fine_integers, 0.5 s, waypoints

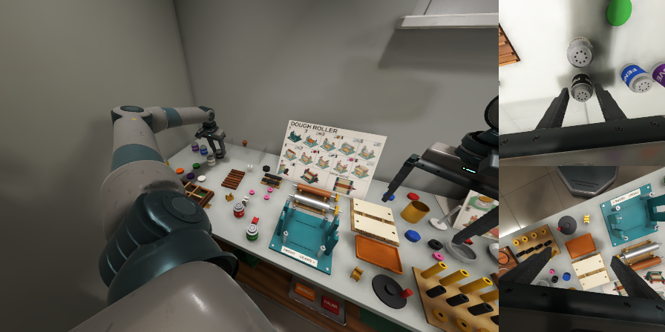R 575 32 266, 0 0 -100, 0 100 0, 128. L 441 858 55, 23 12 -97, -49 87 0, 56. Base. Head 55 38. Camera 105 74 606, 45 64 -62, 82 -58 0
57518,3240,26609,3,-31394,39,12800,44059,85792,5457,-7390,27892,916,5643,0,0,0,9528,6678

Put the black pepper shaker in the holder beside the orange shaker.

57527,3249,26605,4,-31405,16,12800,44007,85771,8395,-7340,27866,961,3251,6,8,0,9528,6678
